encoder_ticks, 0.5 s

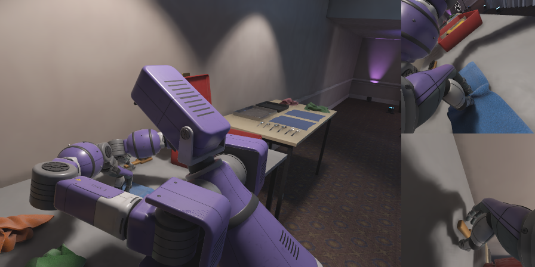R joints 124 40 -101 75 33 -90 52, 662 -391 19, -20 -67 -72, 92 -39 10, 50, tips 15 14 124, 21 79 126, 4 79 125, -12 80 122. L joints 131 8 -100 81 113 -50 -31, 500 -149 20, 1 3 -100, 10 99 3, 5, tips 14 -33 124, 21 -53 126, 8 -53 125, -13 -48 122. Torso joints 252. Base. Camera -120 612 604, 37 -87 -31, -91 -42 9
3463,2499,894,2901,2427,1022,2644,50,15,14,124,21,79,126,4,79,125,-12,80,122,3536,2144,915,2971,3330,1478,1693,5,14,-33,124,21,-53,126,8,-53,125,-13,-48,122,252,0,0,2048

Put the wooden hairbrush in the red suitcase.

3466,2584,973,2944,2506,1104,2637,50,15,14,125,21,79,126,4,79,125,-12,79,122,3531,2143,911,2968,3328,1478,1690,0,21,-80,98,19,-26,111,5,-38,117,-12,-47,122,252,0,0,2048
